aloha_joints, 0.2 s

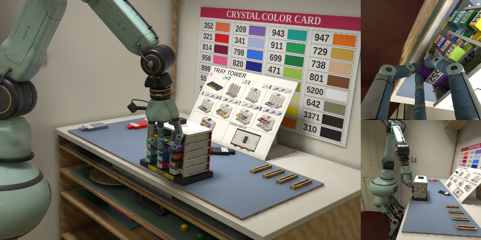R joints 50 12 117 19 42 -64, 290 -313 120, 14 0 -99, 99 1 14, 14, tips 0 -9 142, 18 5 145, -16 6 145. Torso joints 272. Base. Camera -471 -1240 527, 64 73 -26, 76 -65 5
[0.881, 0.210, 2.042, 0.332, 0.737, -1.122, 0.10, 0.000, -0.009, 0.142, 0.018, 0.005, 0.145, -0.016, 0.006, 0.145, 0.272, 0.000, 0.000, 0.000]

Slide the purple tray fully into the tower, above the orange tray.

[0.874, 0.215, 2.034, 0.331, 0.738, -1.115, 0.01, 0.000, -0.010, 0.142, 0.019, 0.006, 0.145, -0.016, 0.007, 0.145, 0.272, 0.000, 0.000, 0.000]
